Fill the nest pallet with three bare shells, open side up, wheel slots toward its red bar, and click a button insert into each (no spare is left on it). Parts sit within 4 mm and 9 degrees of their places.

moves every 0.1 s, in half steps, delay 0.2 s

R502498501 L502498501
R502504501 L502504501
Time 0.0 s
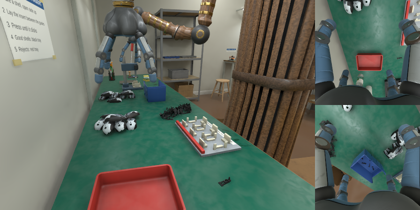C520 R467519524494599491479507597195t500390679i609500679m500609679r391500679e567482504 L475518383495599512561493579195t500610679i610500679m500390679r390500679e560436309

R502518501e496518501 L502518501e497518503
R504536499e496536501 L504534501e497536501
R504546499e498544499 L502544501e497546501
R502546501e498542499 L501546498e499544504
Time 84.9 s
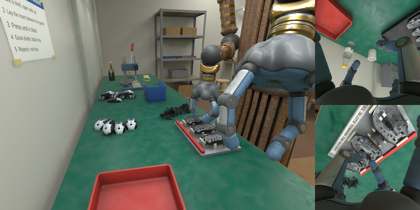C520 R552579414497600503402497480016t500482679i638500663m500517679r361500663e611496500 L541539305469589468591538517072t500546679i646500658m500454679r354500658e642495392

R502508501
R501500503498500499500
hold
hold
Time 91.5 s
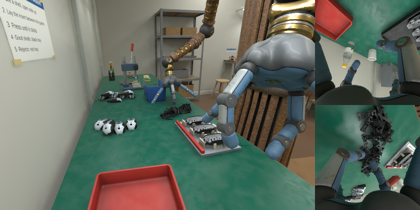C520 R528586498514588455496455411024t500478679i646500657m500522679r355500658e596470574 L541538305469589467591538517072t500546679i646500658m500454679r354500658e642495392

R503520484504498501500
R503522484504498501500
R506518489
R505514491
R504512493
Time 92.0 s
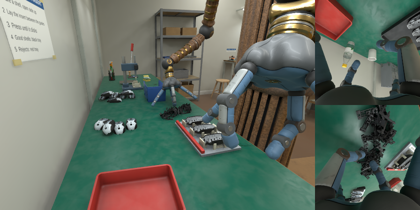C520 R529589496515589457497457410024t500478679i646500657m500522679r355500658e595472572 L541538305469589467591538517072t500546679i646500658m500454679r354500658e642495392

hold
R503502499
hold
Rt500504500m500495500
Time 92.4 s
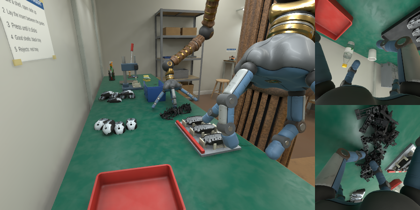C520 R529592494515589457497457410024t500478678i646500657m500522679r355500658e594474570 L541538305469589467591538517072t500546679i646500658m500454679r354500658e642495392

Rt500504501
Rt500504501m500495500
Rt500500499m500498499
Rt500500499i497500503m500498498r502500502
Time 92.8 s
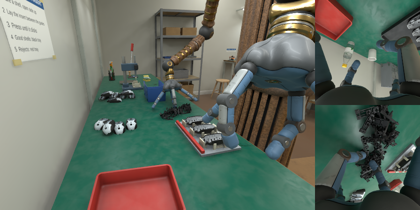C520 R529592494515589457497457410018t500482679i646500657m500519679r355500658e594474570 L541538305469589467591538517072t500546679i646500658m500454679r354500658e642495392

Ri495500504r504500503
Rt500502500i495500504m500497499r504500504
Ri496500503r503500503
Rr503500502
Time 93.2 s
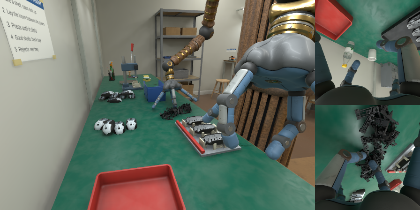C520 R529592494515589457497457410016t500482678i644500659m500518678r356500660e594474570 L541538305469589467591538517072t500546679i646500658m500454679r354500658e642495392

Rr501500500
Ri499500501r499500499
hold
hold
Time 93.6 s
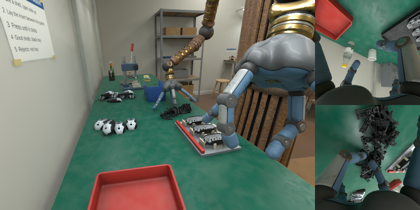C520 R529592494515589457497457410016t500483679i640500662m500518679r363500665e594474570 L541538305469589467591538517072t500546679i646500658m500454679r354500658e642495392

hold
hold
hold
hold
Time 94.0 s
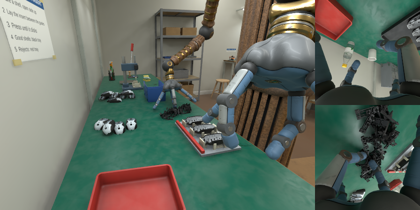C520 R529592494515589457497457410016t500483679i640500663m500518679r362500664e594474570 L541538305469589467591538517072t500546679i646500658m500454679r354500658e642495392

hold
hold
hold
R502498501
R502496501
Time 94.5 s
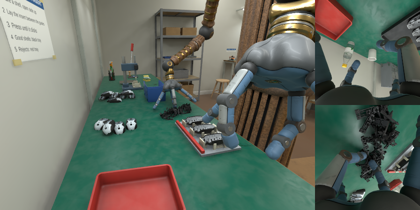C520 R529592494515589457497457410016t500483679i640500663m500518679r361500664e594474570 L541538305469589467591538517072t500546679i646500658m500454679r354500658e642495392

hold
R502496501
R502488501
R501480498
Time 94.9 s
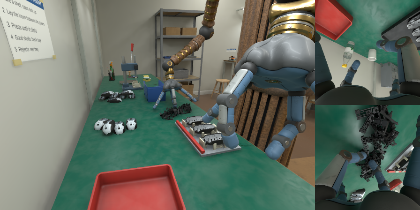C520 R529592495515589457497457410015t500483679i640500663m500518679r361500664e594474570 L541538305469589467591538517072t500546679i646500658m500454679r354500658e642495392

R501472496
R503466499
R503466499
R503474499
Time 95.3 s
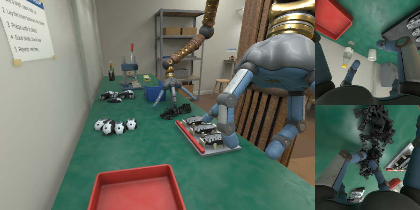C520 R529588495514589457497457410015t500483679i639500663m500518679r361500664e595472572 L541538305469589467591538517072t500546679i646500658m500454679r354500658e642495392

R503486499
hold
hold
hold
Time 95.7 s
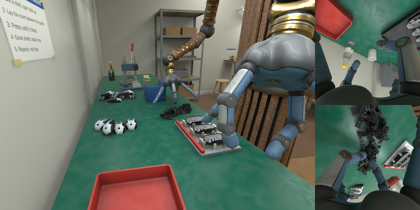C520 R529583495514589457497457410015t500483679i639500663m500518679r361500664e596470574 L541538305469589467591538517072t500546679i646500658m500454679r354500658e642495392

hold
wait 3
R504494493503504505500
R507490485505510510500
R511486478506516513500
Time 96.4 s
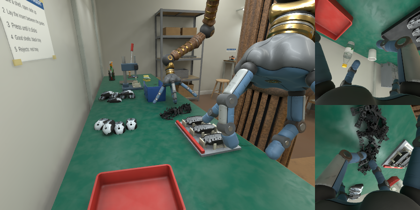C520 R529583495515589457497457410015t500483679i639500663m500518679r361500664e596470574 L541538305469589467591538517072t500546679i646500658m500454679r354500658e642495392

R516482472509520518500
R516480465510524520500
R517478461510528520500
R518478458510530520500
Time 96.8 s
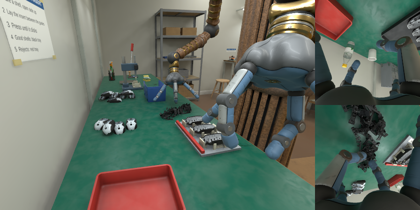C520 R531580490501592461491461408015t500483679i639500663m500518679r361500664e607470572 L541538305469589467591538517072t500546679i646500658m500454679r354500658e642495392

R517480455511530518500
R516482451510532514500
R517482449510534508500
R518484447509534503500
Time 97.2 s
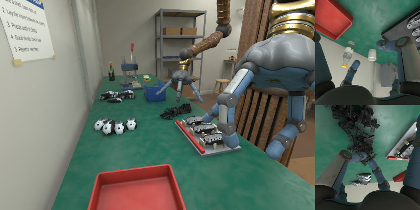C520 R533576482480593471476466409015t500483679i639500663m500518679r361500664e625472560 L541538305469589467591538517072t500546679i646500658m500454679r354500658e642495392

R516488444506534496500
R514492446502532488500
R513496448499532483500
R515500450498530480500
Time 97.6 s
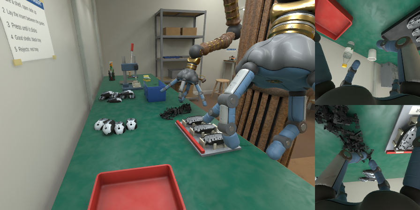C520 R537572470471594483453471417015t500483679i639500663m500518679r361500664e636476542 L541538305469589467591538517072t500546679i646500658m500454679r354500658e642495392

R515502450496530480500
R515504448496530480500
R515506448498530480500
R517508449500530481500
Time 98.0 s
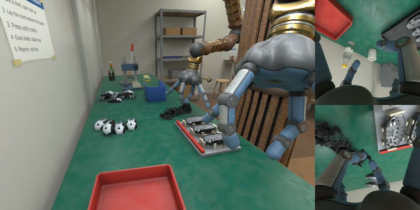C520 R540572459481597488431477431015t500483679i639500663m500518679r361500664e635482529 L541538305469589467591538517072t500546679i646500658m500454679r354500658e642495392

R517508449500530481500
R515512450502532482500
R515514450503532484500
R513518454502528488500
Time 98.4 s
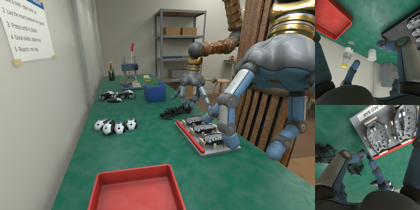C520 R544574447492599490414488450015t500483679i639500663m500518679r361500664e630488518 L541539305469589467591538517072t500546679i646500658m500454679r354500658e642495392

R512522464501522490500
R509526478501514492500
R506526489499506496500
R503516497
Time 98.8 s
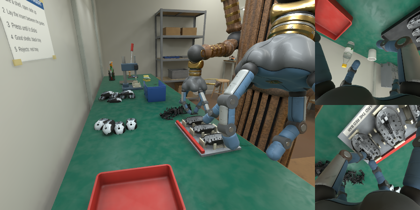C520 R546578437500600494405498470015t500483679i639500663m500518679r361500664e623491509 L541539305469589468591538517072t500546679i646500658m500454679r354500658e642495392

R502504501500500500500
hold
hold
hold
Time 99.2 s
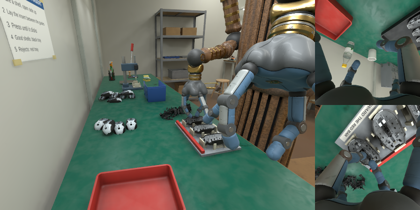C520 R547582435502600494404500473015t500483679i639500663m500518679r361500664e622492508 L541539305469589468591538517072t500546679i646500658m500454679r354500658e642495392

hold
R499500504
hold
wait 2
R503510505
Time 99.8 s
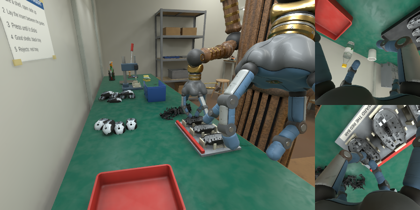C520 R547582435502600494404500473015t500483679i639500663m500518679r361500664e622492508 L541539305469589468591538517072t500546679i646500658m500454679r354500658e642495392

R503522505
R503526505
R501522504
R501516503
R501512503
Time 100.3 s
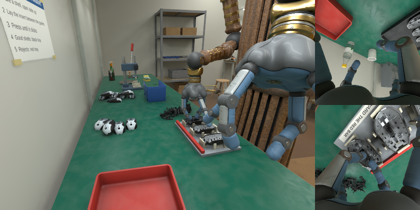C520 R547586436502600494404500473015t500483679i639500663m500518679r361500664e621492508 L541539305469589468591538517072t500546679i646500658m500454679r354500658e642495392

R501510503
R499508502
R500506500
R500506500
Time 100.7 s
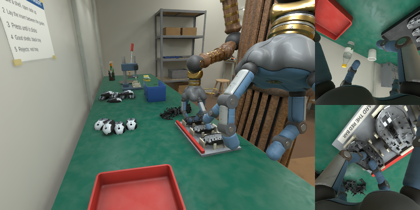C520 R547589436502600494404500473015t500483679i639500663m500518679r361500664e621492508 L541539305469589468591538517072t500546679i646500658m500454679r354500658e642495392

Rt500502499
Rt500501499m500499499
Rt500501500m500499500r499500499
Rt500499500m500501500r499500500
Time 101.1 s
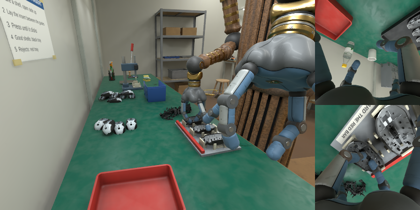C520 R547590436502600494404500473015t500483679i639500663m500518679r361500664e620493507 L541539305469589468591538517072t500546679i646500658m500454679r354500658e642495392

Rt500498500m500501500
Rt500497500m500502500r499500499
Rt500497500m500503500r501500501
Rt500496501r499500500
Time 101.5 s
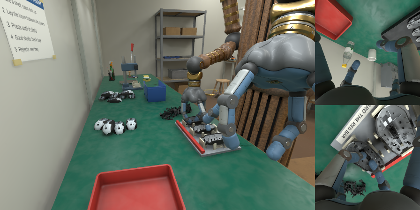C520 R547590436502600494404500473017t500482678i639500663m500519679r362500664e620493508 L541539305469589468591538517072t500546679i646500658m500454679r354500658e642495392

Rr501500501
Rt500497501r500500499
hold
Rr499500499
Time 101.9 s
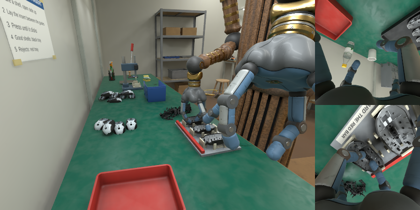C520 R547590436502600494404500473022t500479678i639500663m500521679r362500665e620493507 L541539305469589468591538517072t500546679i646500658m500454679r354500658e642495392

Rt500498501
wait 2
R501492503t500498501
R501480503
R501472503t500500499i502500498r493500495
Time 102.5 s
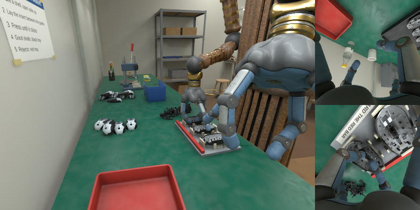C520 R547590436502600494404500473024t500478679i639500663m500521679r365500667e620493507 L541539305469589468591538517072t500546679i646500658m500454679r354500658e642495392

R502470501t500501500i504500497r494500495
R500466500t500501500i505500496r494500495
R499462502i504500497r494500494
R501466503i502500498r495500495
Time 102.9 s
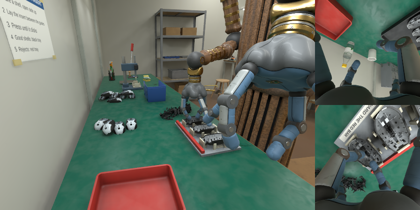C520 R547584436502600494404500473024t500478679i643500660m500521679r360500663e622492508 L541539305469589468591538517072t500546679i646500658m500454679r354500658e642495392

R502476501r496500496
R502488501
Ri504500496
Ri505500496
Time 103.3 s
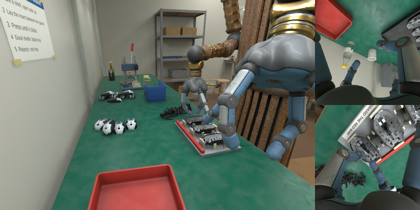C520 R547578436502600494404500473024t500478679i642500661m500521679r355500658e623492509 L541539305469589468591538517072t500546679i646500658m500454679r354500658e642495392

hold
Rt500501500i502500498r500500501
Rt500507500i486501511m500502502r510500509
Rt500526494i451502529m499503505r550502529
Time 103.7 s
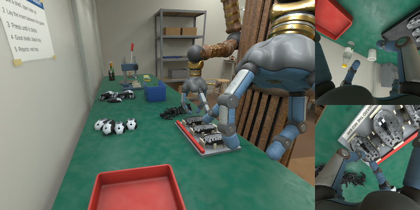C520 R547578436502600494404500473024t500478679i646500658m500521679r354500657e623492509 L541539305469589468591538517072t500546679i646500658m500454679r354500658e642495392

Rt500538488i416504532m499511509r585503533
Rt500539483i408504520m499512509r594503521
Rt500526485i437503506m500505505r564502507
Ri475502499m500499501
